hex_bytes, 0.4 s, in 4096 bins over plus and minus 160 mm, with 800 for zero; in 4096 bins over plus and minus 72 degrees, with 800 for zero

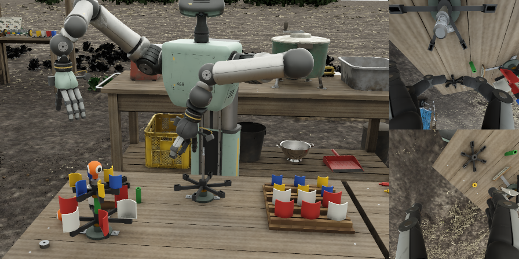R -453 418 1468, 0 100 1, 67 1 -75, 126, tips 0 -75 145, 23 74 147, 0 74 147, -23 74 147. L -58 558 1389, -35 94 2, -38 -12 -92, 29, tips 0 25 129, 23 -103 129, 0 -22 130, -23 -102 130. Base. Camera 1550, 0 31 95, 100 -1 0

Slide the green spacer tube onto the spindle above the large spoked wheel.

8077FE7FC80080080000080080080080080080080080080080080080059FB63B0286A943A1FC44800800800800800800800800800800800800800800800
